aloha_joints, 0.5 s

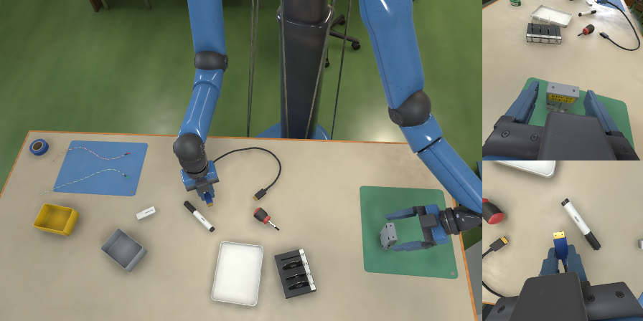R joints -19 12 90 3 -94 -24, 506 -57 90, 10 9 -99, 69 -73 0, 19. L joints 62 26 47 48 -109 -124, 394 473 83, 39 -77 -51, -89 -45 0, 78. Torso joints 770. Base. Camera 830 332 1100, -40 -30 -87, -44 89 -10
[1.083, 0.455, 0.818, 0.839, -1.905, -2.169, 0.82, -0.333, 0.202, 1.563, 0.050, -1.646, -0.417, 0.20, 0.770, 0.000, 0.000, 0.000]

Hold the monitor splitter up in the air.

[1.080, 0.448, 0.830, 0.839, -1.901, -2.167, 0.42, -0.333, 0.202, 1.563, 0.050, -1.647, -0.417, 0.00, 0.770, 0.000, 0.000, 0.000]
